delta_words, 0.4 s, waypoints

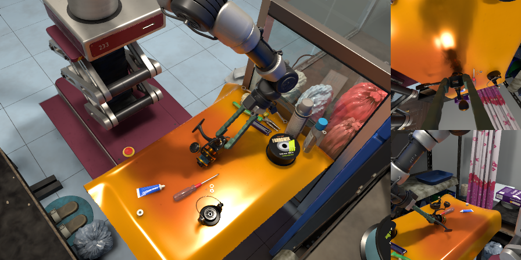R 130 831 557, -55 77 -34, 49 -3 -87, 35. Camera 909, 3 82 58, 100 -4 0

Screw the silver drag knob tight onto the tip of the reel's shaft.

R right 8 down 26 away 1 tipnear 6 cw 6 tipright 4 close 9
